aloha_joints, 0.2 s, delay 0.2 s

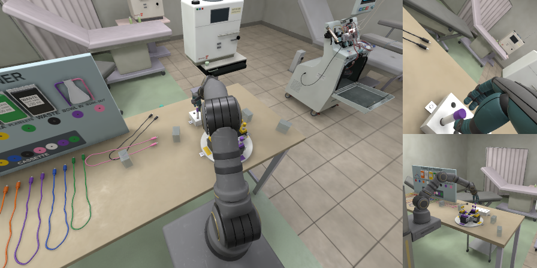R joints 13 38 -13 78 37 34 -44, 611 -169 121, 0 1 -100, 100 -3 0, 28, tips 13 19 105, 18 60 106, 3 59 105. Torso joints 551. Base. Camera 9 122 672, 58 -30 -76, -46 -89 0
[0.232, 0.661, -0.221, 1.365, 0.638, 0.593, -0.776, 0.35, 0.013, 0.019, 0.105, 0.018, 0.060, 0.106, 0.003, 0.059, 0.105, 0.551, 0.000, 0.000, 0.000]

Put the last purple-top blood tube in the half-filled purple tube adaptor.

[0.244, 0.678, -0.203, 1.380, 0.654, 0.561, -0.800, 0.13, 0.013, 0.029, 0.105, 0.018, 0.050, 0.106, 0.003, 0.051, 0.105, 0.551, 0.000, 0.000, 0.000]
